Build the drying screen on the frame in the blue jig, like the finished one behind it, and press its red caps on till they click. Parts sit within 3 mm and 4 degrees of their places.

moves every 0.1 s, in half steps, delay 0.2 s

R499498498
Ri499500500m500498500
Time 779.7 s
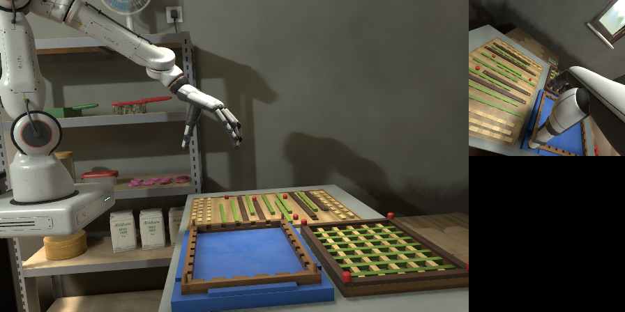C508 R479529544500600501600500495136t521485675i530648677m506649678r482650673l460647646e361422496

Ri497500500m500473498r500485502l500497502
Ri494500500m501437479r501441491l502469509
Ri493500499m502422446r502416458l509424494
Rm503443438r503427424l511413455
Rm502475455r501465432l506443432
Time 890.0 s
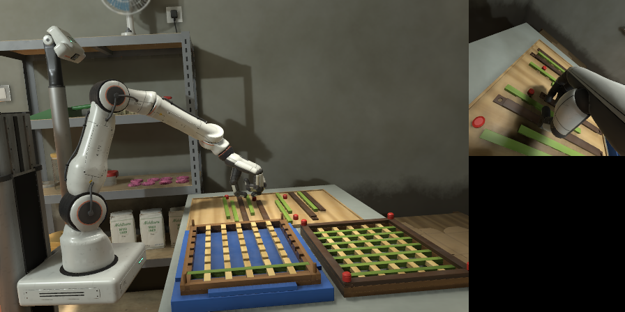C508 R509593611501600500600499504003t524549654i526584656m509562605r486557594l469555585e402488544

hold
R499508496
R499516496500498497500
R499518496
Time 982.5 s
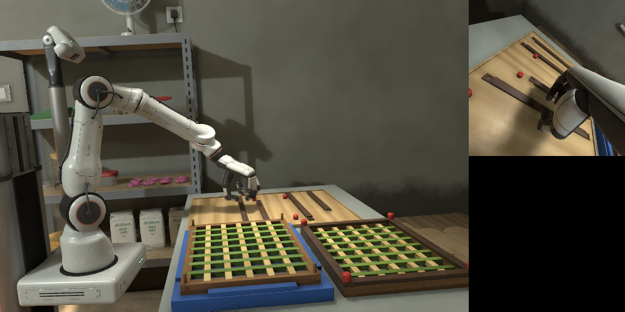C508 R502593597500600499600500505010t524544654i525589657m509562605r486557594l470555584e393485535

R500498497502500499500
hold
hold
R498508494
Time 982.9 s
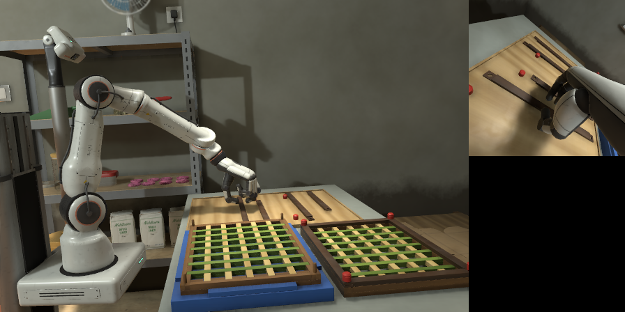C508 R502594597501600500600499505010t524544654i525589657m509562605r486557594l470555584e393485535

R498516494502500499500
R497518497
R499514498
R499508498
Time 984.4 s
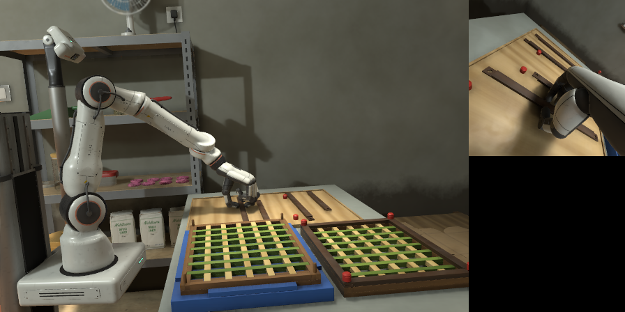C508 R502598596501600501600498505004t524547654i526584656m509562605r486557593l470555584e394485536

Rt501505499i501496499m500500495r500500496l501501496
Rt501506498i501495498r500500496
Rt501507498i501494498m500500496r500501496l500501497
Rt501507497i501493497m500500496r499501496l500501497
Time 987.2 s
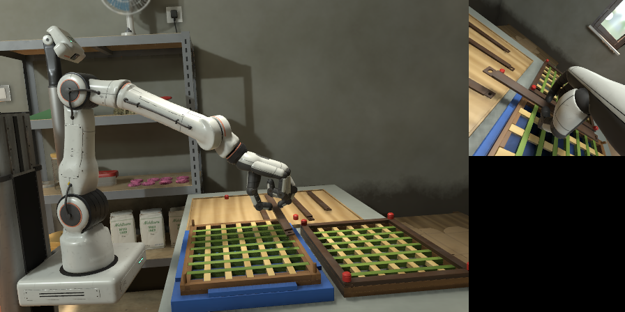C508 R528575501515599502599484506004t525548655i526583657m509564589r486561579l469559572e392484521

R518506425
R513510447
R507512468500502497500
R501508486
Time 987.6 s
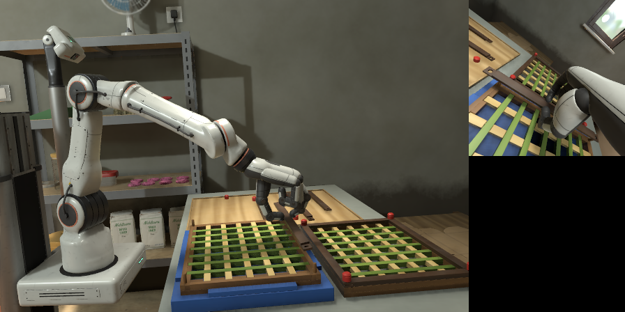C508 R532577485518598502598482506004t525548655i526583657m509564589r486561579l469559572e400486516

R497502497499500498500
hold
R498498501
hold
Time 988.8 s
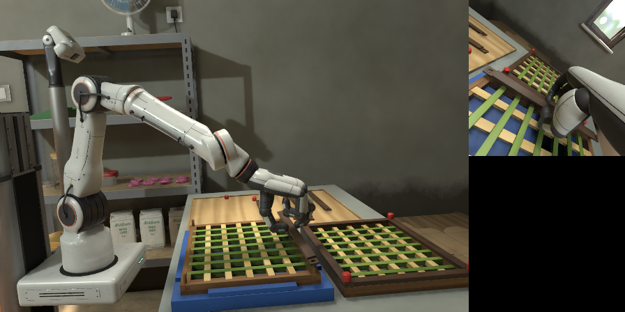C508 R534582482520598502598480507004t525548655i526583657m509564589r486561579l469559572e402487514

Rt500508496i501493498
R502498499501500502500
R502500499499500506500
R501508502499500514500
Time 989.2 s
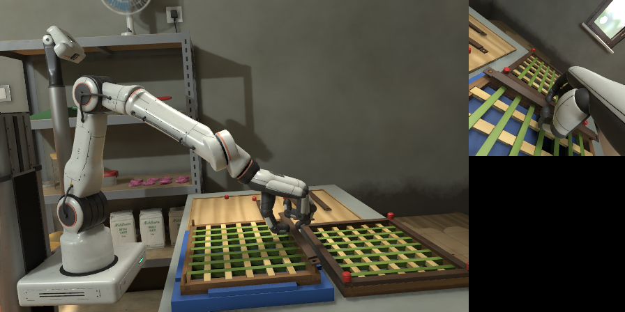C508 R534582482519598502598481507004t524548655i525583658m509564589r486561579l469559572e403487514

R501514502500500518500
R503516500500500518500
R502514499497500515500
R499516498498500510500
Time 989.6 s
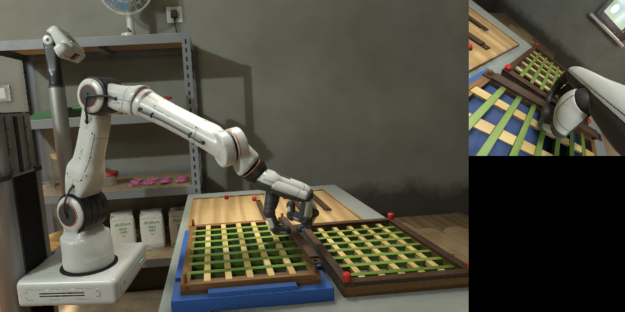C508 R535584483506600502600494507005t524548654i525583657m509564589r486561579l469559572e408489513

R499514498
hold
hold
R500506500
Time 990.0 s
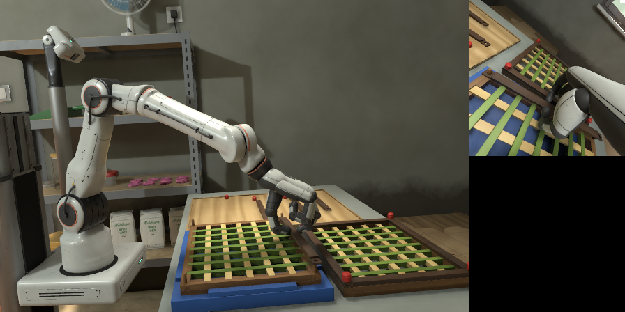C508 R535585483504600501600496506005t524547654i526583657m509564589r486561579l469559572e409489512

R501500502
R501500502
hold
R498502501
R500504503
R497504503
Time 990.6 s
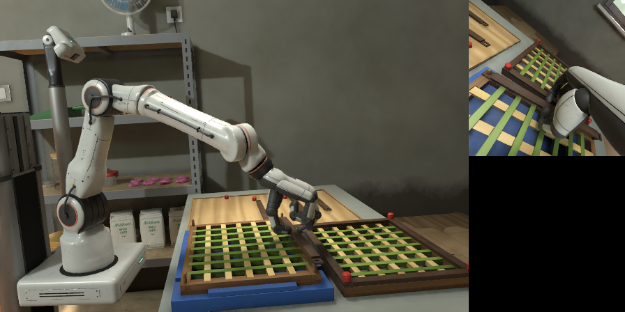C508 R535585483503600501600497506005t524547654i525583657m509564589r486561579l469559572e409489512

R494504502
hold
R496506501
R497510500
R496514498
hold
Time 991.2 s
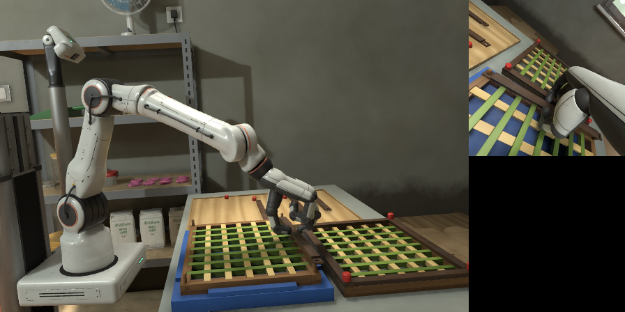C508 R535585483504600501600496506005t524548654i525583657m509564589r486561579l469559572e409489512

R496512498
hold
hold
R493506498
R492500499
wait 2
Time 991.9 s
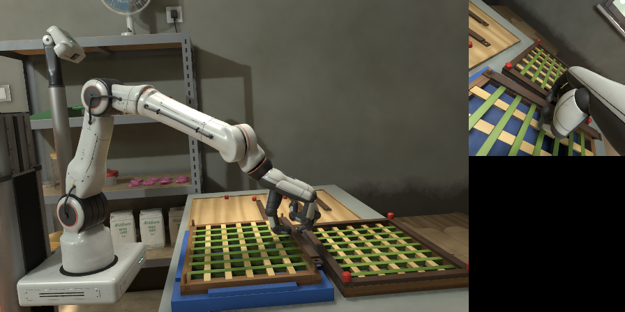C508 R534585483503600501600497506004t524548654i525583657m509564589r486561579l469559572e409489512

R497500497
R499498496
R502498496
R503498497
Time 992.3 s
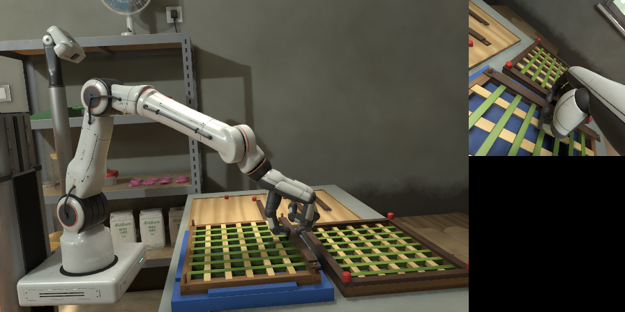C508 R534585482503600501600497507004t524548654i525583658m509564589r486561579l469559572e409489512

R502500499
hold
R500504500
R498506501
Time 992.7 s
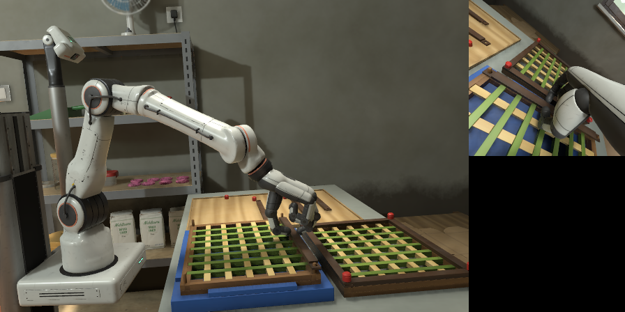C508 R534586482503600501600497506004t525548654i525583657m509564589r486561579l469559572e409489512

hold
hold
R498498501
hold
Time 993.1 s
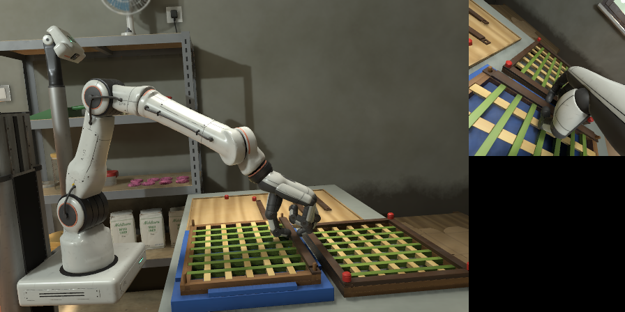C508 R534587482503600501600497507004t524548654i525583658m509564589r486561579l469559572e410489512

hold
hold
hold
R498498501
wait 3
R498498501t501504498i501496498
Rt501500500i500499500
Rt500499500i500501500
Rt500498500i500502500
R498498501t500497500i500503500
R498494501t500497500i500503500
R498480501i499505500m500499503r500499502l500499502
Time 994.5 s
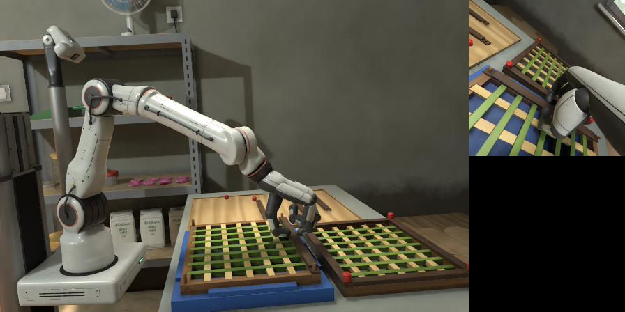C508 R535586483503600501600497507008t525545654i525585658m509564589r486561579l469559572e410489512

R499468508i499504499m500499508
R504464533i500502499m500499508r500497508l500499506
R509466560i500500499m500500509r500498505l502496506
R513474585t500501500m499500508r500498509l501498508
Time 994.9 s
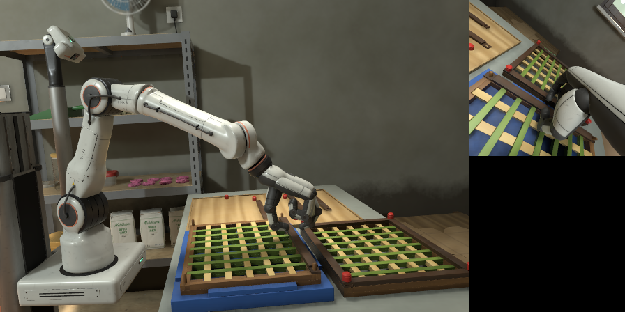C508 R535581486503600501600497507011t525544654i525589657m509563596r486560582l468558574e408489514

R517482598m499499507r500499507
R516488604m500500503r500499506l500500505
R517492608m500500502
R517496605m500500502
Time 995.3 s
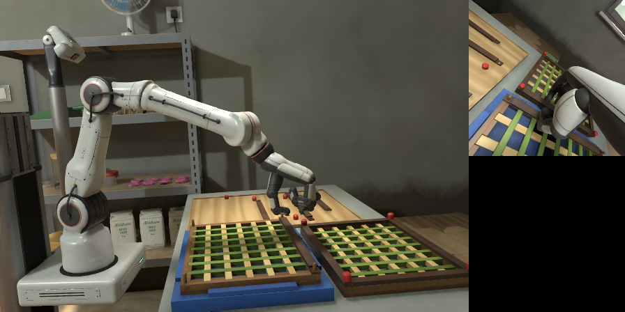C508 R539577507503600501600497507010t525545654i525590657m509562604r486557592l469556583e406487519

R517496608500498500500r500500501l501500501
R517496608
R519498607
R517498605
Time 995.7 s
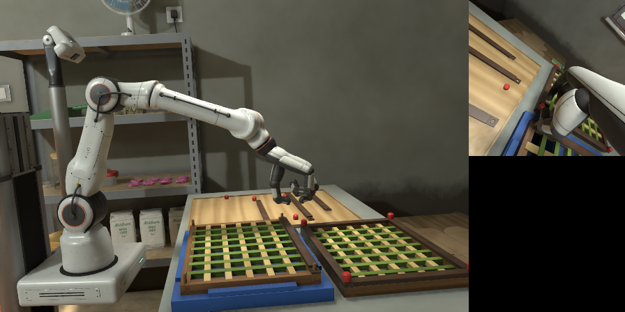C508 R543576533502600500600498507010t525545654i525589657m509562605r486557594l470555585e408488524

R517498608
R516498604
R517498608
R517500608
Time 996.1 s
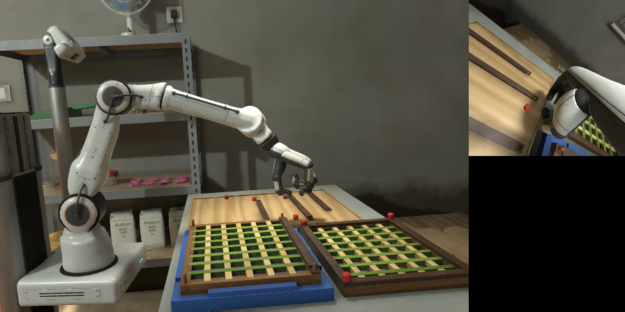C508 R547577554502600500600498507010t525545654i525589657m509562605r486557594l470555585e413490530

R517502608
R517506605500500500500
R516512604
R516524601
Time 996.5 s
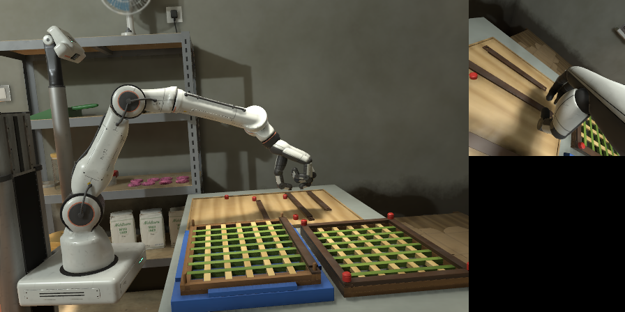C508 R551578581501600500600499507010t525545654i525589657m509562605r486557594l470555585e420494539

R516534594
R512544574
R507552552
R503548526
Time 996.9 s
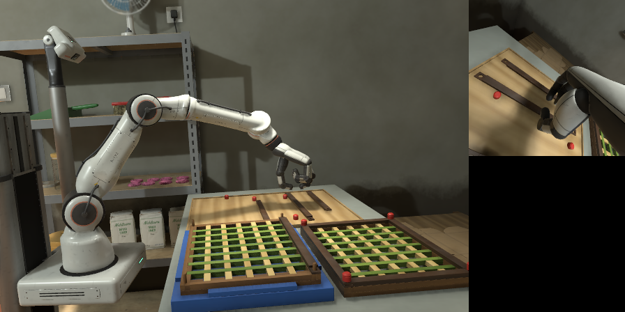C508 R554587600501600500600499507010t525545654i525589657m509562605r486557594l470555585e429502548

R501536507
R499520498
hold
hold
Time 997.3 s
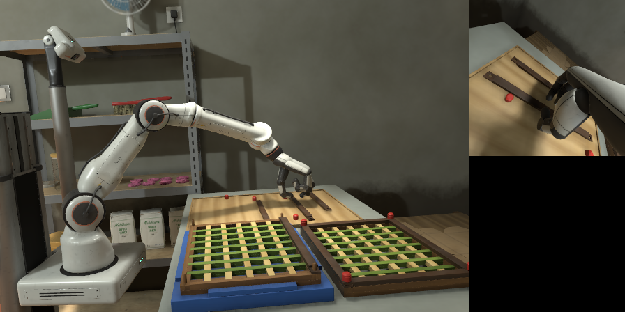C508 R555594603501600500600499507010t525545654i525589657m509562605r486557594l470555585e431504550

hold
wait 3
R499496496
hold
hold
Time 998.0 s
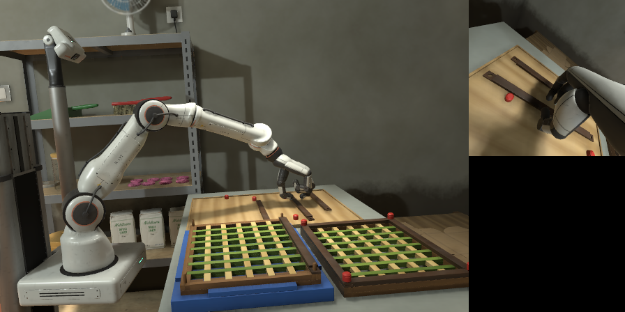C508 R555594602502600500600498507010t525545654i525589657m509562605r486557594l470555585e431504550

hold
R496506498
R496516498500498500500
R497518500
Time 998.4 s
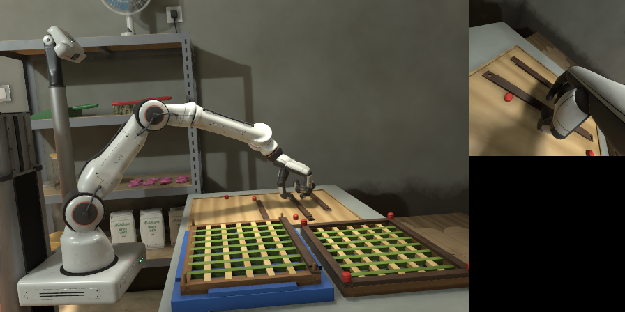C508 R555594602502600500600498507010t525545654i525589657m509562605r486557594l470555585e431504550

R499514498
hold
hold
hold
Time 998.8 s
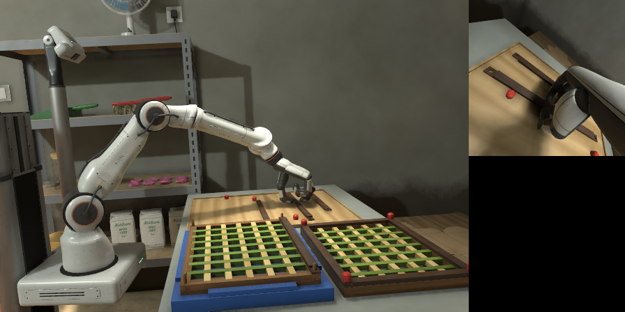C508 R555598602502600500600498508010t525545654i525589657m509562605r486557594l470555585e432505550

Rt500504500i501495500
hold
Rt500504500i501495500
Rt500503500i500495500
Rt500498500i500499500
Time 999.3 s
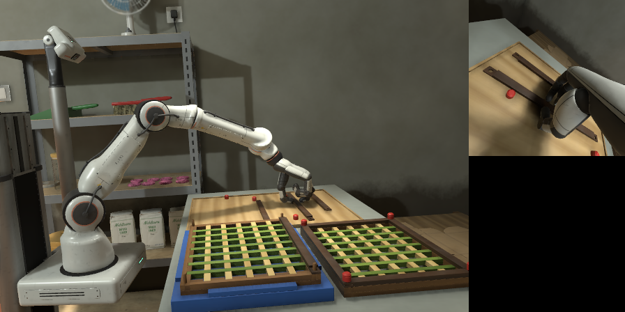C508 R555598602502600500600498508004t525548655i526585657m509562605r486557594l470555585e432505550

Rt500501499i500497498m500500499r500500499l500500499
Rt500502498m500500496r500500496l500500497
Rt500504498i500496498m500499495l500500496
Rm500500495r500500496
Rm500500496r500501496l501501497
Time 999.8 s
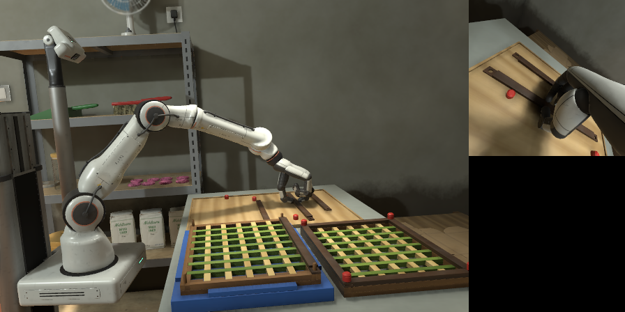C508 R555598602502600500600498508003t524548654i525583656m509561601r486557590l470556581e432505550

Rt501505499i501496499m500500496r500501496l501501497
Rt501506498i501495498m500500496r499501496l501501497
Rm500500496r499501496l500501497
R499492498t501507497i501493497m500501496r499501496l500501497
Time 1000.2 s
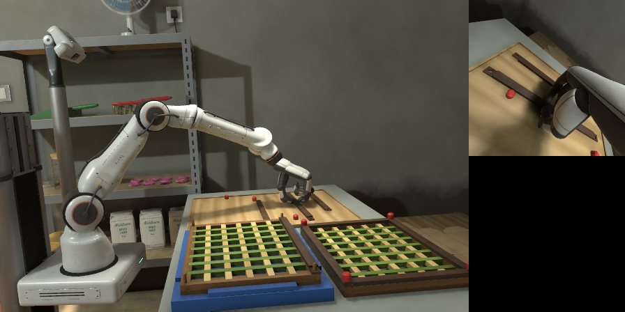C508 R555598602502600500600498508003t525548655i526583656m509561596r486558586l470557578e432505550

R499476498
R496452495t501508497m500501497r500501497l500501497
R491434489501500502500m500501497r500501497
R483428473
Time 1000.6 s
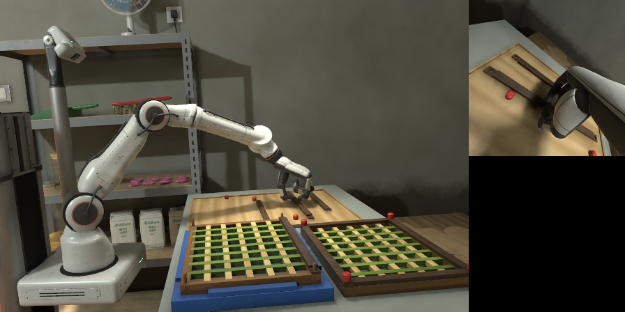C508 R554591602502600501600498508004t525548655i526583657m509563592r486559582l469558574e430504550

R466430450500500503500m500501498r500502498l500501499
R451442432498502504500
R443458420499502506500
R440476415
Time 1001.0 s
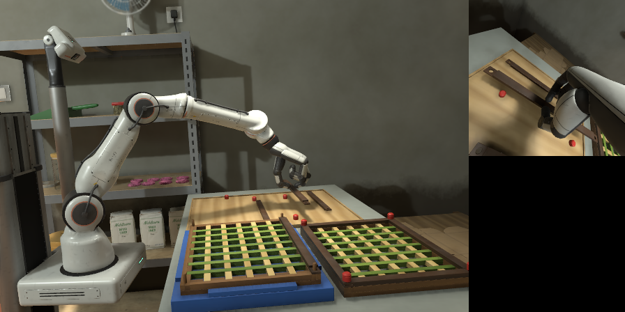C508 R546578590500600500600500507004t525548655i526583657m509564590r486561580l469559573e421496543

R439486411499500506500
R436494410
R436498410498500507500
R436498410
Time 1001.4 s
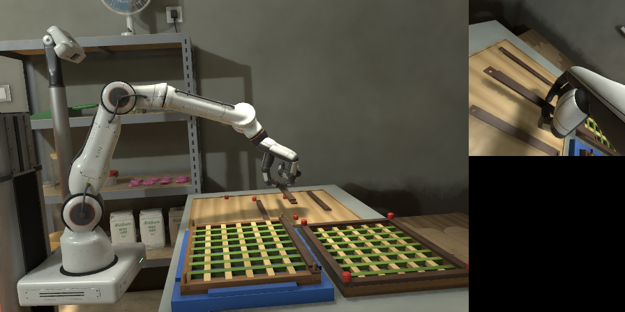C508 R535575574498600501600502507004t525548655i526583657m509564590r486561580l469559573e407488534

R437498412499500506500
R436500410498500507500
R437500409
R437498409498500507500
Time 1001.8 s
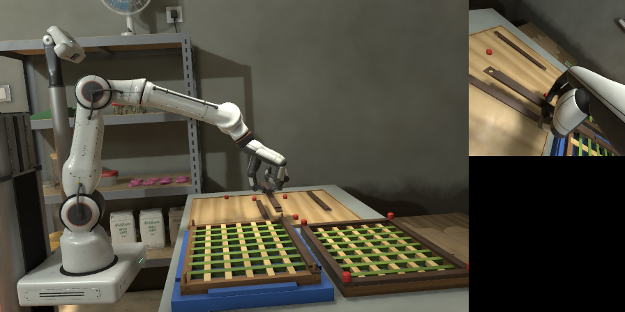C508 R521575554495600501600505507004t525548655i526583657m509564590r486561580l469559573e393484527

R437498412
R437500412498500507500
R436500410
R437500409499502506500
